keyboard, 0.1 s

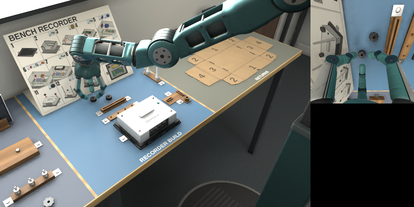R -238 648 816, 0 100 0, 20 0 -98, 34, tips 0 -25 153, 22 13 152, -22 13 152. Base. Camera 1486, 0 65 76, 100 -1 0

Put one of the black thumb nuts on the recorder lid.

> f2 x1
